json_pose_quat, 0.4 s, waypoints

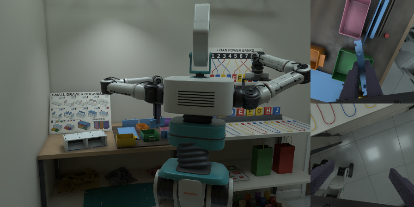R 420 -300 1138, 0 0 -100, 0 -100 0, 128. L 311 282 987, 0 -1 -100, -52 -85 1, 13. Base. Camera -1282 -139 1416, 95 26 -19, 26 -96 1
{"right": {"position": [0.420, -0.300, 1.138], "rotation": [0.001, -1.000, 0.000, 0.000], "gripper": 0.128}, "left": {"position": [0.311, 0.282, 0.987], "rotation": [0.004, 0.963, -0.271, 0.000], "gripper": 0.013}, "base": [0.000, 0.000, 0.000]}

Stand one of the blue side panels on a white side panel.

{"left": {"position": [0.303, 0.404, 0.989], "rotation": [0.003, 0.999, -0.048, 0.000], "gripper": 0.000}}
